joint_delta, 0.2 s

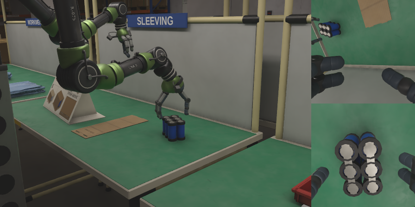R joints -2 -2 100 -22 -64 -145, 516 -242 107, 0 0 -100, -87 49 0, 95, tips 0 -56 146, 12 56 147, -12 56 147. L joints 4 38 76 0 -104 -121, 669 181 300, -16 -56 -81, 45 69 -56, 45, tips 0 32 130, 12 -30 131, -12 -30 131. Torso joints 751. Base. Camera -428 -1075 485, 69 68 -26, 70 -72 -3

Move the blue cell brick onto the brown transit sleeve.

R500500500500500500499t500499500i500500500m500500500 L506489427516571398501t500500500i500500500m500500500 B500500500
